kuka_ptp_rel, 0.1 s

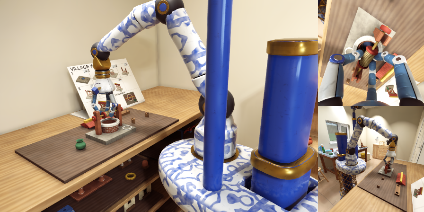R joints -18 24 7 98 -3 59 12, 482 190 966, -1 1 -100, 97 25 -1, 23, tips 0 -29 146, 14 10 143, -9 10 144. Torso joints 499. Base. Camera -414 589 1287, 76 -58 -30, -61 -79 -3

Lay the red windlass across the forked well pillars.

GRIP(33.3)
SET_thumb({thumb_x 0.0, thumb_y -4.2, thumb_z 0.0})
SET_index({index_x 4.4, index_y 1.4, index_z 1.0})
SET_middle({middle_x -5.6, middle_y 2.3, middle_z 0.9})
